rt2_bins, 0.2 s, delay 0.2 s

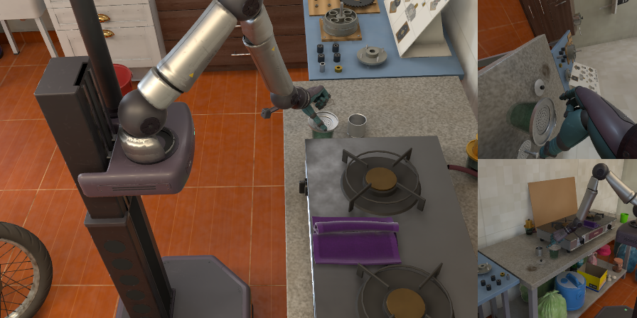R 527 299 112, 61 -4 -79, 8 100 2, 72, tips 15 -12 123, 15 106 124, 6 44 73, -10 39 63, -22 40 58. Base. Camera 371 -923 1187, -7 70 -72, 100 2 -8

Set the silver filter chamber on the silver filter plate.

0 140 132 124 127 135 141 65 128 128 128 128 128 128 128 128 128 128 129 128 128 128 129 128 128 128
